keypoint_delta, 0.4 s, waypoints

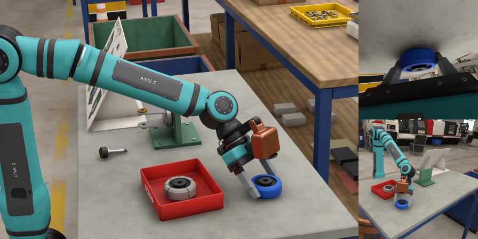R 171 745 1299, 48 77 -43, 67 0 74, 79. Camera 763, -2 39 92, 100 6 0

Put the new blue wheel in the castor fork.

R484459510511501509493501499
